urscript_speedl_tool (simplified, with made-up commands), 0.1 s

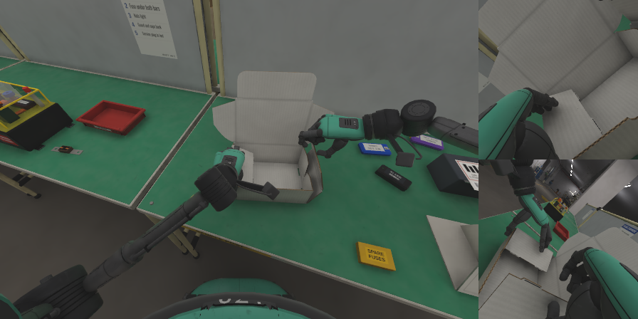R 196 376 343, -34 92 18, -90 -38 22, 20, tips 18 21 107, 17 69 107, 6 43 74, -10 40 65, -22 39 59. L -7 449 314, 2 97 26, -16 25 -95, 96, tips 15 10 123, 21 -104 125, 5 -105 125, -12 -107 122, -28 -104 102. Base. Head 0 46. Camera 530, 0 77 63, 100 0 0

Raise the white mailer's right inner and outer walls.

right: speedl(in_tool([-0.052, 0.000, -0.026, 0.36, -0.33, -0.13]), a=5)
right: rq_move(209)
right: set_thumb([-0.004, -0.016, 0.005])
right: set_index([-0.007, 0.026, 0.007])
right: set_middle([0.000, -0.001, 0.012])
right: set_ring([0.000, 0.000, 0.000])
right: set_little([0.000, 0.000, 0.000])
left: speedl(in_tool([0.000, 0.000, 0.000, 0.00, 0.00, 0.00]), a=5)
left: rq_move(0)
left: set_thumb([0.000, 0.000, 0.000])
left: set_index([0.000, 0.000, 0.000])
left: set_middle([0.000, 0.000, 0.000])
left: set_ring([0.000, 0.000, 0.000])
left: set_little([0.000, 0.000, 0.000])
set_base([0.000, 0.000, 0.00])
set_head([0.00, 0.00])
